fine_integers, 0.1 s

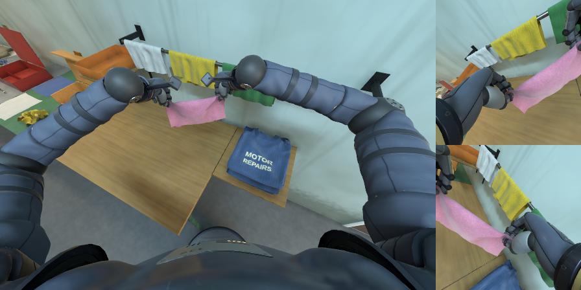R 594 -35 1206, 19 13 -97, 95 23 22, 0, tips 17 43 122, 21 58 125, 4 58 125, -13 53 122, -28 55 109. L 567 159 1207, 22 -7 -97, -97 -4 -22, 0, tips 16 -43 122, 21 -57 125, 4 -56 125, -12 -52 122, -28 -55 109. Base. Head -3 54. Camera 123 -3 1555, 58 -3 -81, -5 -100 0
59358,-3505,120640,18736,24093,3368,0,1692,4309,12246,2097,5778,12499,399,5796,12525,-1251,5257,12196,-2793,5494,10932,56695,15933,120679,-21668,21028,-3192,0,1550,-4344,12213,2093,-5741,12485,383,-5630,12469,-1244,-5225,12170,-2753,-5452,10909,0,0,0,-493,9512

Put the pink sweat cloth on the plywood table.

60390,-1724,117930,18357,24265,3635,0,1667,4955,12034,2034,5221,12295,423,5521,12328,-1253,5297,12198,-2782,5538,10933,57236,17726,117968,-21821,20639,-3353,58,1605,-4954,11997,2053,-5186,12276,406,-5489,12407,-1244,-5302,12170,-2744,-5508,10910,0,0,-1,-479,9507
